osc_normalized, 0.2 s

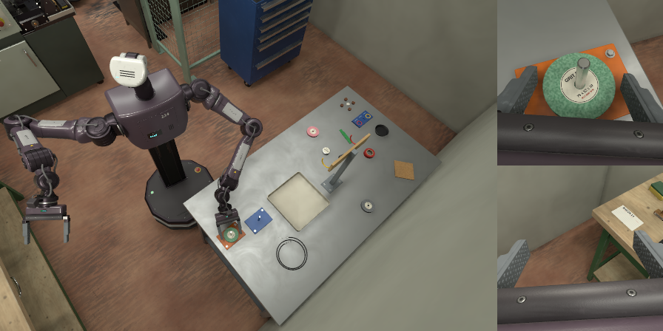R 400 -538 1263, 74 -45 -50, -43 -89 15, 110. L 618 79 848, 75 -19 -63, -24 -97 0, 88. Base. Camera 956 -121 2352, -37 28 -89, 52 85 5

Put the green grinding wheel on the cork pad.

[0.000, 0.000, 0.000, 0.000, 0.000, 0.000, -1.00, 0.000, 0.004, 0.000, 0.000, 0.000, 0.000, -0.09, 0.000, 0.000, 0.000]
